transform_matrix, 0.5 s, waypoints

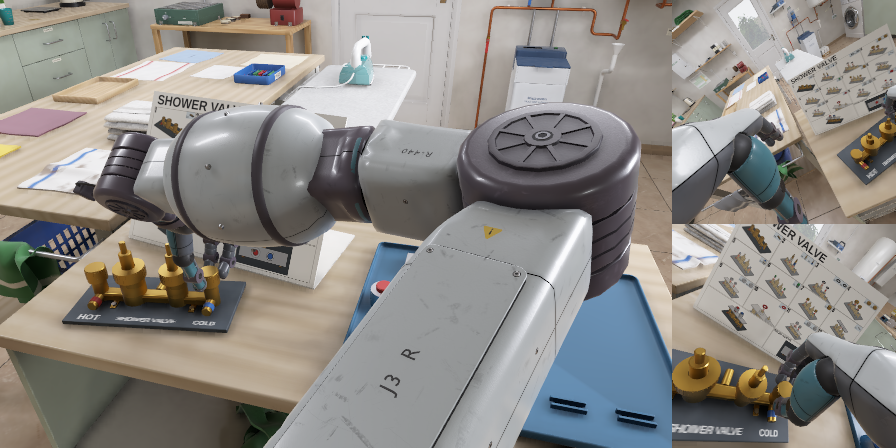R 750 4 73, 0 2 -100, 98 -19 -1, 21, tips 21 37 153, 34 78 154, 8 79 154. L 673 349 314, 0 0 -100, -100 0 0, 119, tips 21 14 152, 30 -130 154, 6 -130 154. Camera 165 -341 547, 84 19 -51, 22 -98 -1
right matrix: 0.191 0.982 -0.004 0.750 0.981 -0.191 0.017 0.004 0.016 -0.007 -1.000 0.073; gripper: 0.021; thumb: 0.021 0.037 0.153; index: 0.034 0.078 0.154; middle: 0.008 0.079 0.154
left matrix: 0.001 -1.000 0.000 0.673 -1.000 -0.001 0.001 0.349 -0.001 0.000 -1.000 0.314; gripper: 0.119; thumb: 0.021 0.014 0.152; index: 0.030 -0.130 0.154; middle: 0.006 -0.130 0.154

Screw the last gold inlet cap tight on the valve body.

right matrix: 0.786 0.619 -0.003 0.749 0.619 -0.786 -0.002 0.004 -0.003 0.000 -1.000 0.074; gripper: 0.006; thumb: 0.024 0.064 0.143; index: 0.032 0.064 0.149; middle: 0.008 0.065 0.148
left matrix: 0.000 -1.000 0.000 0.673 -1.000 0.000 0.000 0.348 0.000 0.000 -1.000 0.314
